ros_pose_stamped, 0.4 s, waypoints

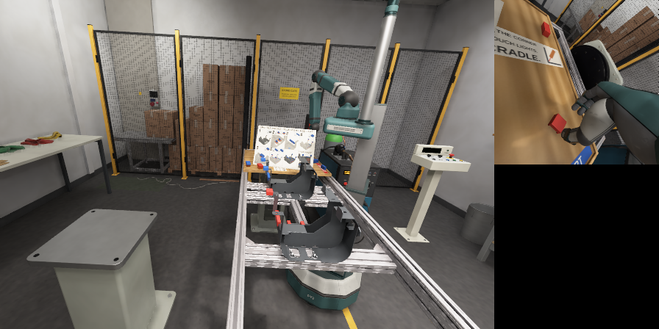R 373 -222 77, -7 -14 -99, 91 -42 0, 40, tips 15 19 124, 21 74 126, 4 74 125. Base. Camera -134 1434 517, 50 -80 -34, -84 -54 5
pose: {position: {x: 0.3727, y: -0.2222, z: 0.0766}, orientation: {x: 0.839, y: 0.538, z: -0.066, w: 0.042}}
gripper: {position: 0.0403}
thumb: {thumb_x: 0.0151, thumb_y: 0.0190, thumb_z: 0.1241}
index: {index_x: 0.0211, index_y: 0.0742, index_z: 0.1255}
middle: {middle_x: 0.0037, middle_y: 0.0743, middle_z: 0.1247}
base: {forward: 0.0000, left: 0.0000, turn_left: 0.000}

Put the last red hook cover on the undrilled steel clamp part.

pose: {position: {x: 0.3723, y: -0.2216, z: 0.0314}, orientation: {x: 0.842, y: 0.535, z: -0.062, w: 0.039}}
gripper: {position: 0.0481}
thumb: {thumb_x: 0.0151, thumb_y: 0.0150, thumb_z: 0.1251}
index: {index_x: 0.0211, index_y: 0.0782, index_z: 0.1255}
middle: {middle_x: 0.0037, middle_y: 0.0783, middle_z: 0.1258}
base: {forward: 0.0003, left: 0.0000, turn_left: -0.001}
